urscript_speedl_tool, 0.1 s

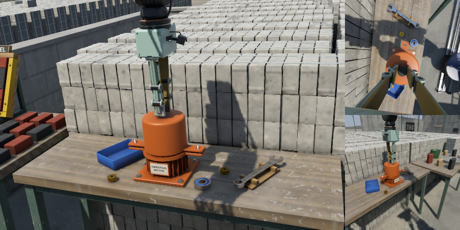R -58 376 1117, 0 100 0, -36 0 -93, 32. Camera 1402, -2 34 94, 100 7 0

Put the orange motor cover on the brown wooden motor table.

speedl(in_tool([0.000, -0.002, -0.215, 0.00, 0.00, 0.00]), a=5)
rq_move(255)
